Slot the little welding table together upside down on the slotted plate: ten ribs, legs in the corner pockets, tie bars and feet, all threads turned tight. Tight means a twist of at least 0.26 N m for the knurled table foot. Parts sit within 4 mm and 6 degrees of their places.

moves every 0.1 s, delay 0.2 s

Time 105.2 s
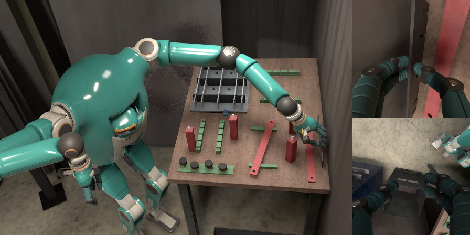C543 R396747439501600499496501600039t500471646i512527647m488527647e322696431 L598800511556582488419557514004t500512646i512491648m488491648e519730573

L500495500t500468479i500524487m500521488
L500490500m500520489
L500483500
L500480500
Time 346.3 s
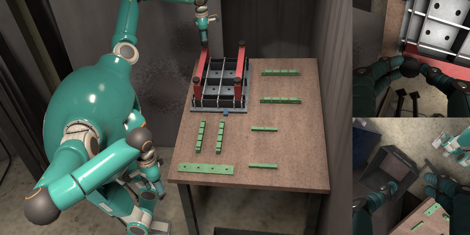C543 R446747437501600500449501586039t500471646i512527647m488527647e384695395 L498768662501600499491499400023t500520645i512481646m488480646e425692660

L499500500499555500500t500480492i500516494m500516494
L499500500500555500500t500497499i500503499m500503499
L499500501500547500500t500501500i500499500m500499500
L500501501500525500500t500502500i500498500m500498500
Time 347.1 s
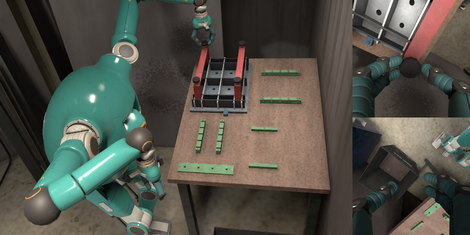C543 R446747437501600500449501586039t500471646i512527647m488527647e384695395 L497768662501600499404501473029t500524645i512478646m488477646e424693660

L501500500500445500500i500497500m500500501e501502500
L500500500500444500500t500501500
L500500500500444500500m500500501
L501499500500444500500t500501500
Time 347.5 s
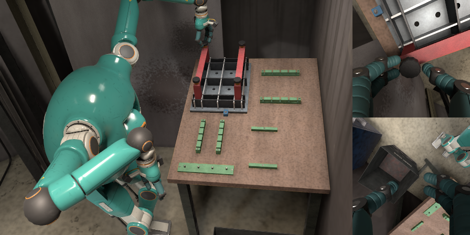C543 R446747437501600500449501586039t500471646i512527647m488527647e384695394 L498768662501600499441499419034t500526645i512476646m488474646e425692660

L501500500500445500500m500499499
L501500500500445500500t500501500
L501500501500445500500e500501501
L500500501500445500500
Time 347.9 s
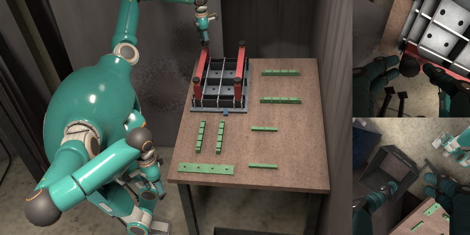C543 R446747437501600500449501586039t500471646i512527647m488527647e384696394 L498768662501600499521499402036t500527645i512474646m488474647e425692659

L500500501500444500500
L500501501500444500500
L500500500500445500500
L499500500500445500500
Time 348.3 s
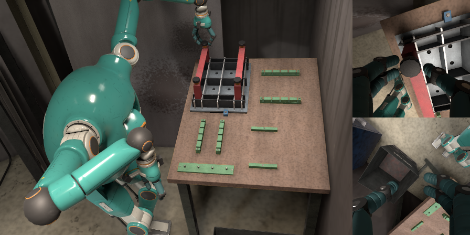C543 R446747437501600500449501586039t500471646i512527647m488527647e384695395 L498768662501600499586498449037t500527645i512474646m488473646e425691659

L500500501500445500500
L500500501500444501500e500501500
L500500500500444500500
L499500500500445500500
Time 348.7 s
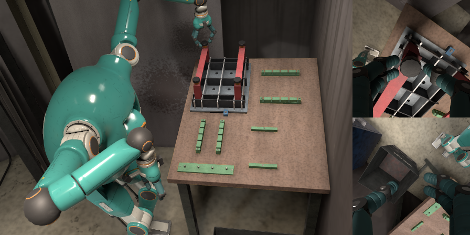C543 R446747437501600500449501586039t500471646i512527647m488527647e384695395 L498768663501600499592499539037t500527645i512474646m488473646e426690659

L498500501500445500500
L499500500500444500500
L500500499500444500500
L500500499500445500500e500500500
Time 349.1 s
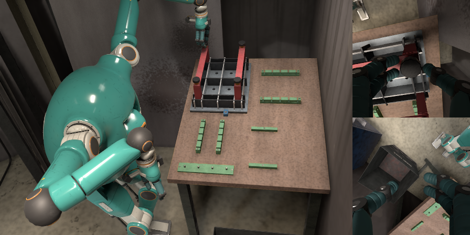C543 R446747437501600500449501586039t500471646i512527647m488527647e384695394 L498768663501600499533501595037t500527645i512474646m488473646e426689658

L499500500500445500500
L499500500499445500500
L499500499500444500500
L500500499500444500500
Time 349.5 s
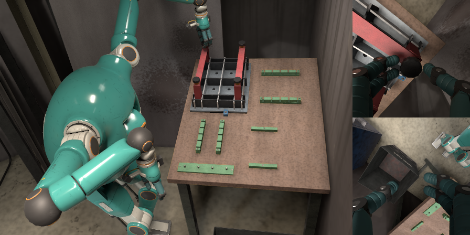C543 R446747437501600500449501586039t500471646i512527647m488527647e384695394 L497768663501600499452501588037t500527645i512474646m488473646e426688658

L500500499500453500500e501500500
L500500500500475500500
L500500500500493500500
hold
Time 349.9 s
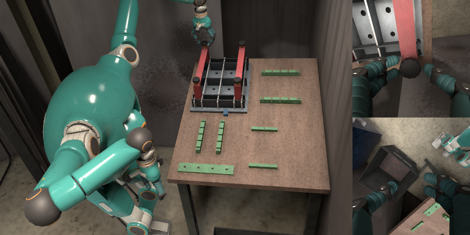C543 R446747437501600500449501586039t500471646i512527647m488527647e384695394 L497768662501600499404501527037t500527645i512474646m488473646e426687657

Lt500496500i500505500m500504500
hold
Lt500496500i500505500
Lt500496500i500503500m500504500
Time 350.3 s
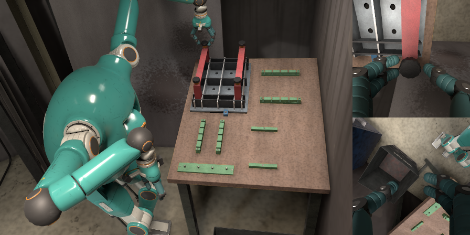C543 R446747437501600500449501586039t500471646i512527647m488527647e384695394 L497768662501600499402501521035t500527645i512475646m488474646e426687657

Lt500495499i500504499
Lt500482493i500514495m500513496
Lt500472486i500523490m500522491
Lt500475488i500520492m500521492
Li500520493m500520493
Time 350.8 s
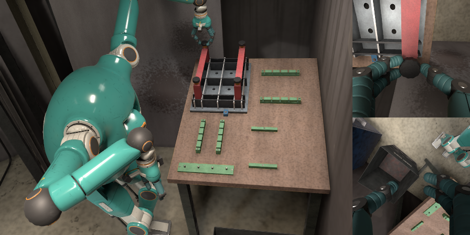C543 R446747437501600500449501586039t500471646i512527647m488527647e384695394 L497768662501600499402501521025t500521645i512480646m488478646e426687657

Lt500477490i500519493
Lm500519493
Lm500519494
Lt500478491i500518494m500518494
L500500500500508500500
L500500500500530500500t500479491i500517494
L500500501500548500500m500517494
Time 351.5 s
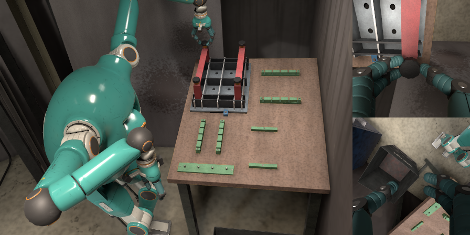C543 R446747437501600500449501586039t500471646i512527647m488527647e384695394 L497769662501600499403501523024t500521644i512480646m488479646e426687657

L501500501500554500500t500480492i500516495m500516495
L501500500500555500500
L501500500500556500500t500481493i500515495
L501500500500556500500m500515495e500505503
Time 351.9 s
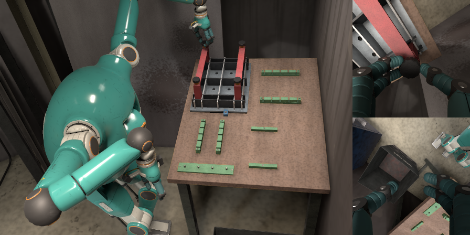C543 R446747437501600500449501586039t500471646i512527647m488527647e384695394 L497769663501600499440502580024t500521644i512481646m488479646e426688658

L501500500500556500500t500482493i500514495m500514495
L501500500500556500500t500483494i500513496m500513496
L501500499500556500500
L501500499500556500500t500484494i500512496
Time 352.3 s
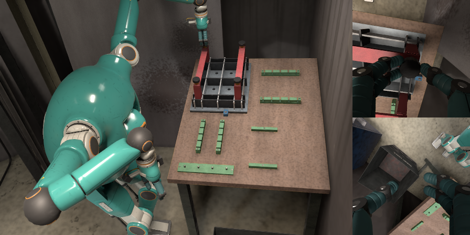C543 R446747437501600500449501586039t500471646i512527647m488527647e384695395 L498769663501600498519501598024t500521645i512481646m488479646e425689658

L501500499500556500500m500512496
L501500499500555500500e499504502
L500500499500555500500
L500500499500556500500
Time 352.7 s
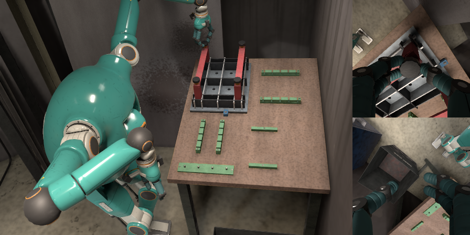C543 R446747437501600500449501586039t500471646i512527647m488527647e384695395 L498769663501600499586500551024t500521645i512481646m488479646e426690659

L500500499500556500500
L500500499500555500500
L500500499500555500500
L500500499500556500500e498504502
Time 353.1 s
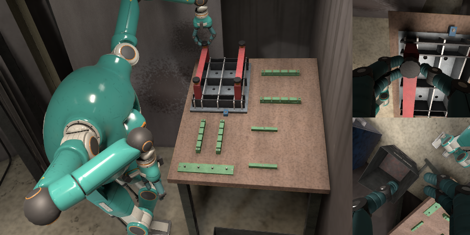C543 R446747437501600500449501586039t500471646i512527647m488527647e384695395 L498769663501600499596499471024t500521645i512481646m488479646e426691659

L500500499499556500500
L499500499499556500500
L499500500500556500500
L499500500500556499500
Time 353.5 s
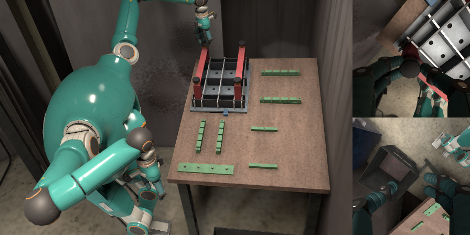C543 R446747437501600500449501586039t500471646i512527647m488527647e384695395 L498769662501600499542499409024t500521645i512481646m488479646e425692660

L499500500500556500500
L499500500500555500500
L499500500500556500500e498504502
L499500500500555500500t500491497i500507498m500507498
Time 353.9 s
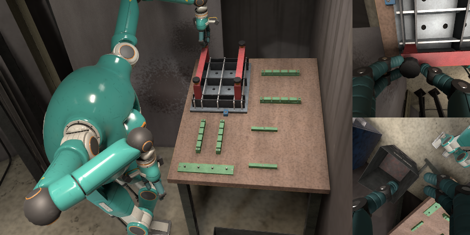C543 R446747437501600500449501586039t500471646i512527647m488527647e384695395 L498769662501600499471499404024t500521645i512481646m488479646e425692660

L499500500500556500500t500498500i500501500m500501500
L499500501500547500500t500501500i500499500m500499500
L500500500500524500500t500502500i500498500m500498500
L500500500500497500500t500503500i500497500m500497500
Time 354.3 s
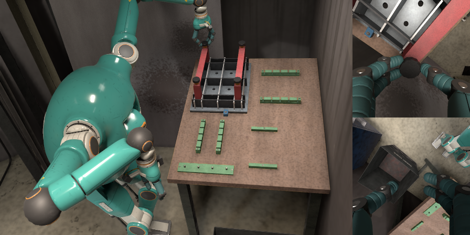C543 R446747437501600500449501586039t500471646i512527647m488527647e384695395 L497769662501600499406501466026t500522645i512479647m488478646e424693660

L500500500500470500500t500503500m500497500
L500500500500451500500t500502500
L501500500500445500500
L501500500499445500500i500498500e501503501
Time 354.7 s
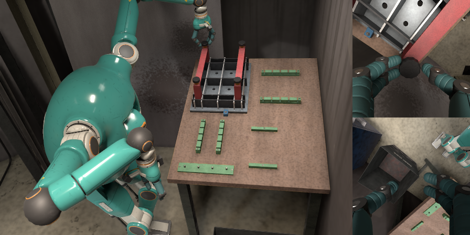C543 R446747437501600500449501586039t500471646i512527647m488527647e384695395 L497769662501600499414501450033t500526645i512477647m488475647e424692660

L501500499499445500500
L501500500500445500500t500501500i500498500
L501500500500445500500
L501500500500444500500
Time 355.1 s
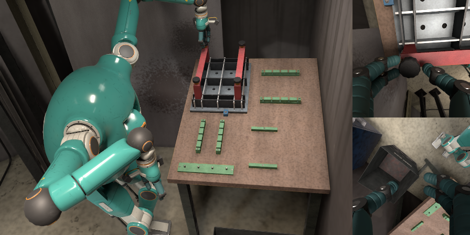C543 R446747437501600500449501586039t500471646i512527647m488527647e384695394 L498769662501600498479499402034t500526645i512475647m488474646e425693660

L501500500500444500500t500501500
L500500501500445500500
L500500501500445500500
L500500501500444500500
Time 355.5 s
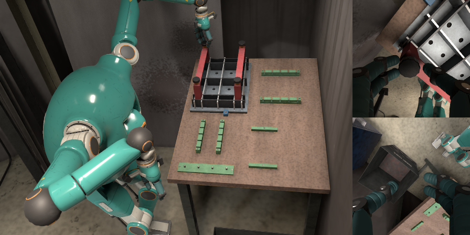C543 R446747437501600500449501586039t500471646i512527647m488527647e384695394 L498769662501600499550498413036t500527645i512474647m488474646e425692660

L500500501500444501500e501501501
L500500501500445500500
L500500500500445500500
L499501500500444500500
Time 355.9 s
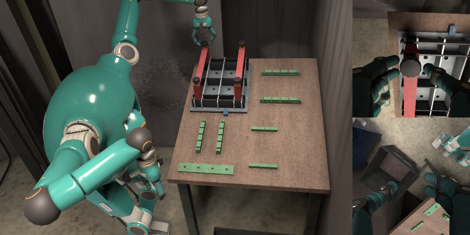C543 R446747437501600500449501586039t500471646i512527647m488527647e384695395 L498769663501600499598499479036t500528645i512474647m488474646e426691659

L500500500500445500500
L499500500500445500500
L499500501500445500500e499500500
L499500501500444500500
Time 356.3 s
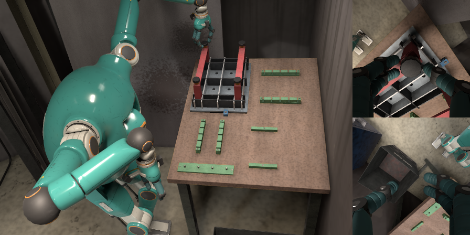C543 R446747437501600500449501586039t500471646i512527647m488527647e384694395 L498769663501600499582500558036t500528645i512474647m488474646e426690659

L500500500500444500500
L500499500500445500500
L499500499500445500500
L499500499500445500500
